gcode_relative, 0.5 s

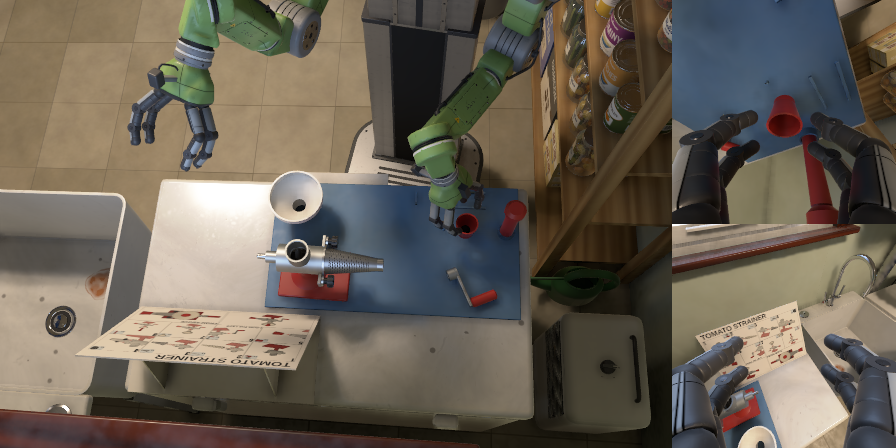R 497 -310 497, 79 -21 -58, -26 -97 0, 84, tips 18 -50 147, 18 50 147, -18 50 147, -18 -50 146. L 353 182 93, 13 31 -94, -92 40 0, 55, tips 18 35 146, 18 -35 147, -18 -35 147, -18 35 146. Base. Camera 868 171 1424, -31 -18 -94, -25 96 -10

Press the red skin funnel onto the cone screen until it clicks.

T1 G91 G1 X0.0 Y0.0 Z0.0 A0.0 B0.0 C0.0 S84.5
T2 G91 G1 X3.7 Y11.4 Z-32.8 A0.2 B-0.6 C0.0 S54.3
